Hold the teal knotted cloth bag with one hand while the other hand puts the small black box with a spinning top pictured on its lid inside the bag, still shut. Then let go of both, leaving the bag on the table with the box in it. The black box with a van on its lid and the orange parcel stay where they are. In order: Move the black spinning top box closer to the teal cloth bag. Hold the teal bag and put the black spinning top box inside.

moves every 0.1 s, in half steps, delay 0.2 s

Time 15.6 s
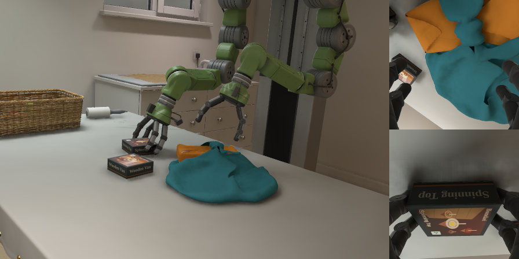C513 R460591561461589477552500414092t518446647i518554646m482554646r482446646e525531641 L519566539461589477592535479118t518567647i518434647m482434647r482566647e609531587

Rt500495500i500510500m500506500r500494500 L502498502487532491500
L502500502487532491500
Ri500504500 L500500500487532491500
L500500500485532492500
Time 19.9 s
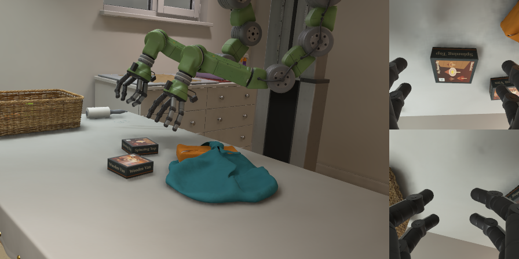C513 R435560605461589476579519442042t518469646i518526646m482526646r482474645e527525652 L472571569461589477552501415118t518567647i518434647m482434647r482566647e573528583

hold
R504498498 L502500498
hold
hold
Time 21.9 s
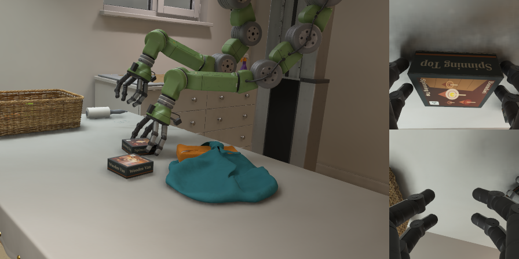C513 R435560605461589476579519442046t518469646i518531647m482531646r482469646e527525652 L459591561461589477552501415110t518563646i518437647m482437647r482563647e560525580

Li500505500m500505500r500495500
Li500505500m500505500r500495500
Lt500498500i500506500m500505500r500495500
Lt500497500i500506500m500505500r500495500
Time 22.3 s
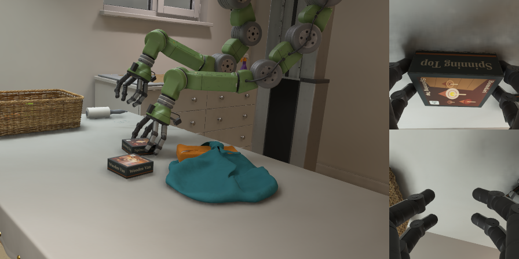C513 R435560605461589476579519442046t518469646i518531647m482531646r482469646e527525652 L459591561461589477552501415099t518557646i518443646m482443647r482557647e560525580

Lt500496500i500506500m500501500r500499500
Lt500496500i500506500
Lt500498501i500506501m500505501r500495501
Lt500490501i500517500m500518500r500482500
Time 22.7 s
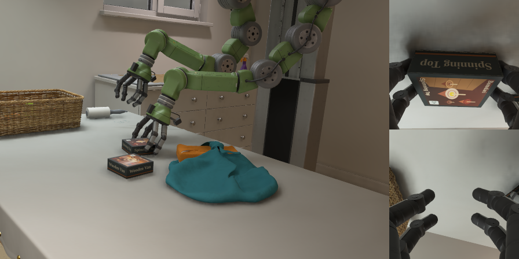C513 R435560605461589476579519442046t518469646i518531647m482531646r482469646e527525652 L459591561461589477552501415092t518555646i518447646m482447646r482554646e560525580

Lt500482500i500528498m500528498r500471498
Lt500479499i500531497m500531497r500468497
hold
hold
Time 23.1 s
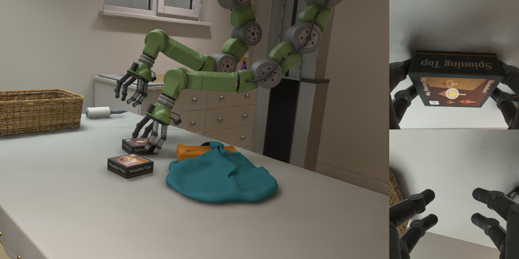C513 R435560605461589476579519442046t518469646i518531647m482531646r482469646e527525652 L459591561461589477552501415088t518553647i518449646m482449647r482553647e560525580

hold
hold
L502468500
L504434500
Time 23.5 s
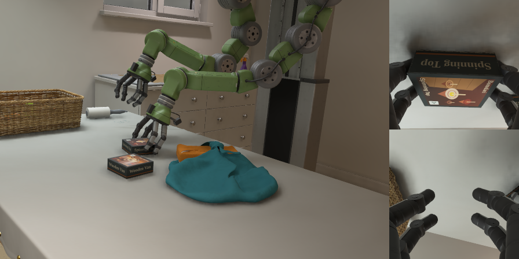C513 R435560605461589476579519442046t518469646i518531647m482531646r482469646e527525652 L459591561461589477552501415087t518552646i518450646m482449647r482552646e560525580

L506404495
L517398490500498500500
L540410476
L566436459502496500500
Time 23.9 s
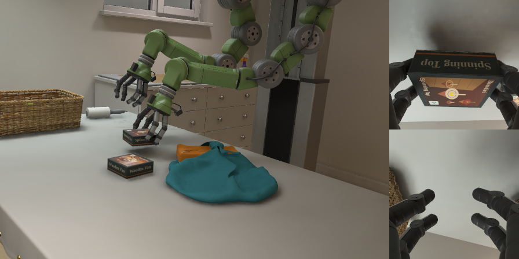C513 R435560605461589476579519442046t518469646i518531647m482531646r482469646e527525652 L460580560461589477552501415087t518552646i518450646m482449647r482552646e561525580

L585464445504496498500
R506498495502498500500 L592482440504494498500
R524500477504492502500 L596494439504494498500
R543500455506484503500e506498501 L596498439504496498500e564522495
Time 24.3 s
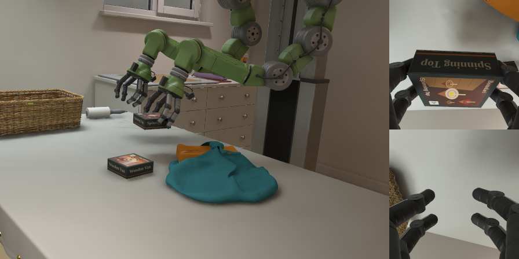C513 R435560605461589476579519442046t518469646i518531647m482531646r482469646e527525652 L471566553462590477554502416087t518552646i518450646m482449647r482552646e570526578

R565502435509476505500e519500504 L596498439504496498500
R576504423511472505500 L596498439504494498500
R580504419513470505500 L596496437504494498500
R580506419513468505500 L596498439504496498500
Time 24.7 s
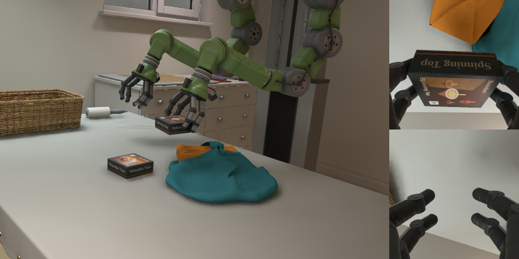C513 R443560596462589476584523451046t518469646i518531647m482531646r482469646e529525652 L491565541464591479557504418087t518552646i518450646m482449647r482552646e584530577

R580506419513468505500 L594498440502496498500
R580506421513470505500 L592498442502494498500
R578504419511470505500 L592498442504494498500
R578504419510470503500 L594498442504496498500
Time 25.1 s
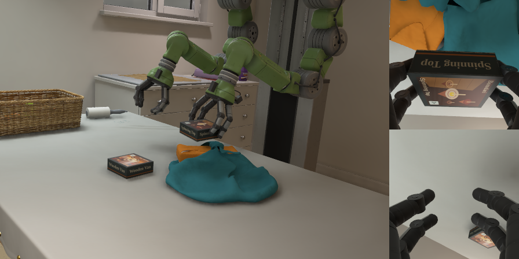C513 R460562579463590477592531474046t518469646i518531647m482531646r482469646e530524651 L511565528465592481559506420087t518552646i518450646m482449647r482552646e595531579

R580504419510470503500 L594496440504496498500
R580504419513468505500 L594498440504494498500
R580504421513468505500 L592498442502494498500
R578504421510470503500e499492470 L593498444502496498500e499504490
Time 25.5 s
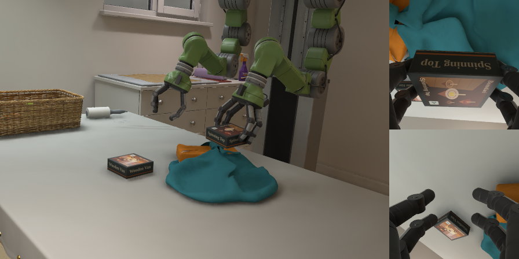C513 R476563562465591477594535497046t518469646i518531647m482531646r482469646e529524645 L531564515466593483562508422087t518552646i518450646m482449647r482552646e600531581

R580504421510470503500 L594498442504496498500e496502482
R578504419513470505500 L594498442504494498500e495498472
R578502417513470505500 L594498442504494496500e497496468
R578506421510470503500 L592498442504496496500e500496460
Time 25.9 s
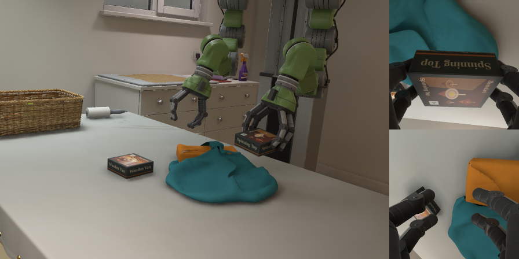C513 R493564545466592478590538521046t518469646i518531647m482531646r482469646e529521633 L550564503467593484564510424087t518552646i518450646m482449647r482552646e600531579

R583508427510472503500 L590496442502496498500e503492455
R588516436508474503500 L585496447502496498500e505492455
R592528458504482502500e517490468 L566496461502496498500e506496461
R594538478502490500500 L544496475
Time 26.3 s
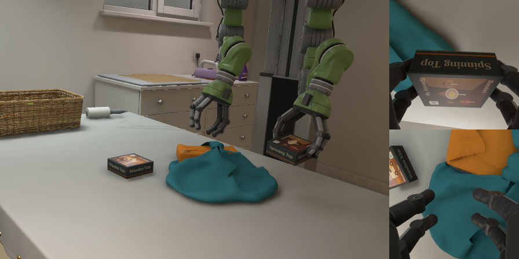C513 R510566528468592480582538543046t518469646i518531647m482531646r482469646e532516617 L570564490469594486567511426087t518552646i518450646m482449647r482552646e600530571

R582538495 L521496490500498498500
R560528500 L506496499
R532518503
R510506503
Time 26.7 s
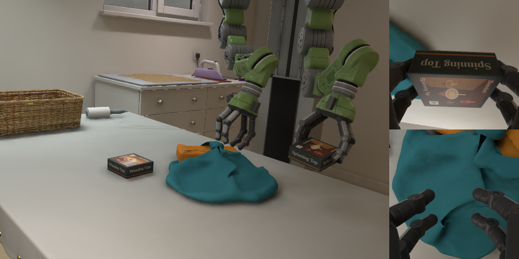C513 R529573521468593480577538551046t518469646i518531647m482531646r482469646e539514610 L581564483470594487568512428087t518552646i518450646m482449647r482552646e601529565

hold
hold
hold
hold
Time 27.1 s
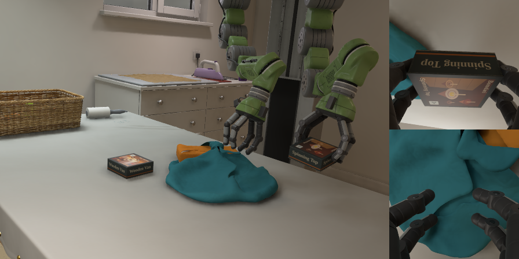C513 R533575521468593480577538551046t518469646i518531647m482531646r482469646e541515610 L580564483470595486568511428087t518552646i518450646m482449647r482552646e601529565

R498498504 L500496504
L499496506
R498498504
hold
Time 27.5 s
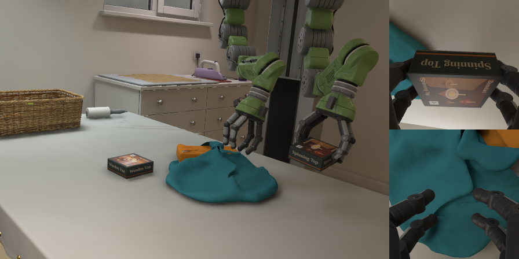C513 R533575521469593480578537551046t518469646i518531647m482531646r482469646e541515610 L581564483470595486568511428087t518552646i518450646m482449647r482552646e601529565

hold
hold
R498522504
R497546506
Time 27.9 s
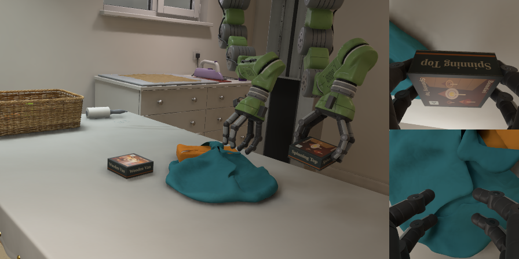C513 R533575521469593480578537551046t518469646i518531647m482531646r482469646e540515611 L580563484470595486568511428087t518552646i518450646m482449647r482552646e601529566

R492554505
R490546499
R490540497
R489532495
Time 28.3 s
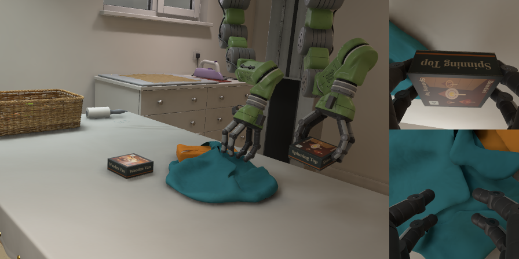C513 R532583522468593480578537551046t518469646i518531647m482531646r482469646e540517611 L580563484470595486568511428087t518552646i518450646m482449647r482552646e601529566

R494518499
R498504500
hold
Rt500502500i500497500m500497500r500502500
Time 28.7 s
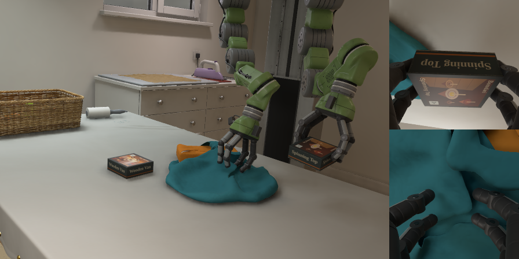C513 R530590521469593480578537551046t518469646i518531647m482531646r482469646e540518609 L580563484470595486568511428087t518552646i518450646m482449647r482552646e601529566

Rt500505500i500495500m500495500r500505500
Ri500495500
Rt500505500i500495500m500495500r500505500
Rt500505500i500495500m500495500r500505500
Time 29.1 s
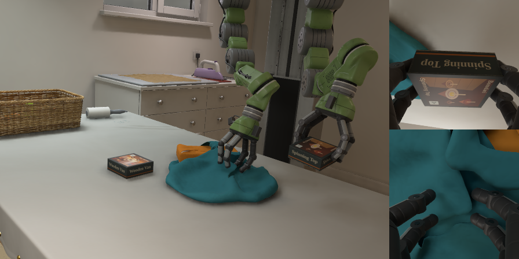C513 R530590521469593480578537551041t518471646i518529647m482528646r482471646e540518609 L580563484470595486568511428087t518552646i518450646m482449647r482552646e601529566

Rt500505500i500495500m500495500r500505500
Rt500505500i500495500m500495500r500505500
Rt500504500i500495500m500495500r500505500
Rt500504500i500495500m500495500r500505500
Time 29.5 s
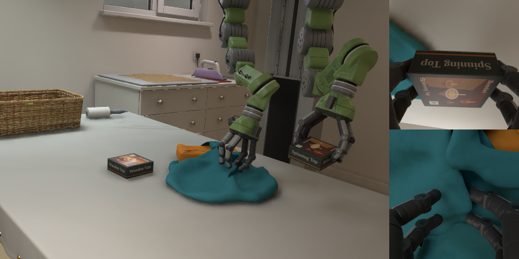C513 R530590521469593480578537551029t518478646i518523647m482523646r482477646e540518609 L580563484470595486568511428087t518552646i518450646m482449647r482552646e601529566

Rt500504500i500495500m500495500r500505500
Rt500504500i500495500m500495500r500505500
Rt500504500i500495500m500495500r500505500
Rt500504500i500495500m500495500r500505500
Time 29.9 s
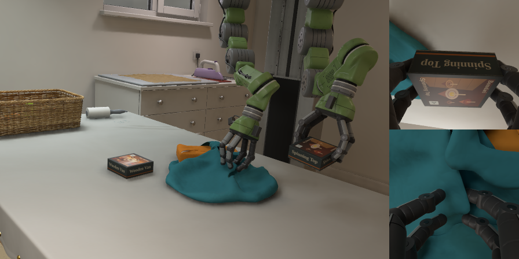C513 R530590521469593480578537551018t518483646i518517647m482517646r482483646e540518609 L580563484470595486568511428087t518552646i518450646m482449647r482552646e601529566

Rt500504500i500494500m500495500r500505500
Rt500504500i500494500m500495500r500505500
Rt500504500i500494500m500495500r500505500
Rt500504500i500494500m500495500r500505500
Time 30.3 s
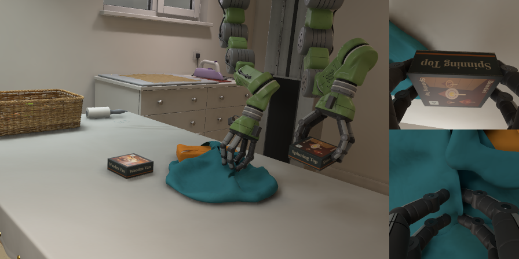C513 R530590521469593480578537551007t518488646i518511647m482511647r482489647e540518609 L580563484470595486568511428087t518552646i518450646m482449647r482552646e601529566

Rt500504500i500494499m500495500r500505500
Rt500505500i500493499m500495500r500505500
Rt500506499m500494499r500506499
Rt500508497i500488495m500490496r500510496
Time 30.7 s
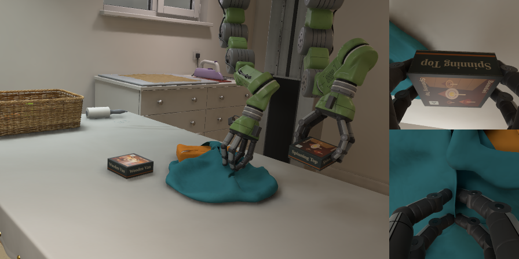C513 R530590521469593480578537551000t518491647i518506648m482506647r482493647e540518609 L580563484470595486568511428087t518552646i518450646m482449647r482552646e601529566

Rt500519490i500472484m500475485r500525485
Rt500528483i500460472m500463474r500537474
Rt500531480i500457468m500460470r500540470
hold
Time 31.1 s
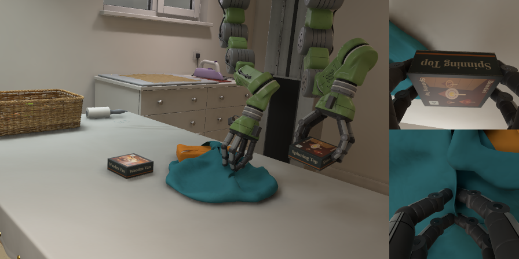C513 R530590521469593480578537551000t518492648i518506649m482505647r482495647e540518609 L580563484470595486568511428087t518552646i518450646m482449647r482552646e601529566

Rr500539471
hold
hold
hold
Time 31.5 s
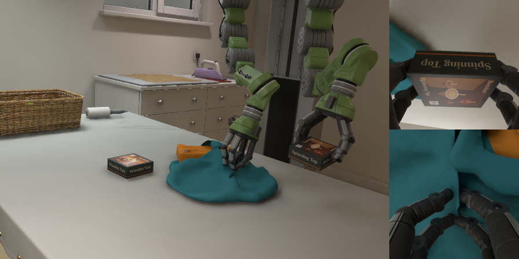C513 R530590521469593480578537551000t518492648i518506648m482504647r482495647e540518609 L580563484470595486568511428087t518552646i518450646m482449647r482552646e601529566

R496492502495506494500
R494486501493514489500
R492482501490518485500
R492480501490518485500 L497498506500502500500
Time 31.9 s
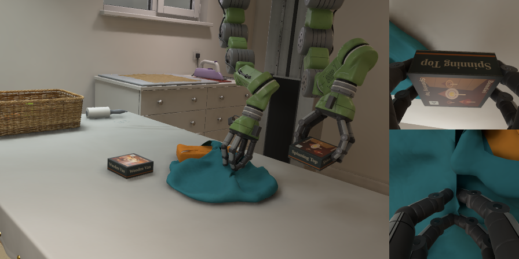C513 R530590521470593479579537549000t518492648i518506648m482504647r482495647e539518609 L580563484470595486568511428087t518552646i518450646m482449647r482552646e601529566

R490480501490518485500 L484502522500508498500
R492478499488520483500 L470506541499516494500
R492480501488520483500 L460510559501522492500
R492480503490518483500 L455512565501526492500
